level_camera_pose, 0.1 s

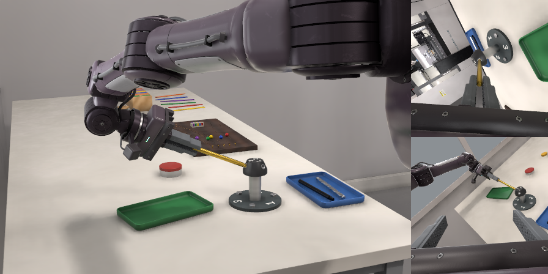R 375 166 977, -95 29 14, 26 42 87, 110. L -33 331 1136, 86 42 28, -50 78 37, 9. Camera 477, -1 26 96, 100 2 0
R594542494405529514526542587110 L492583534586542528450578537009

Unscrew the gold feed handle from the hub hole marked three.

R594542494405528514526542587110 L492583534586542528458590493000
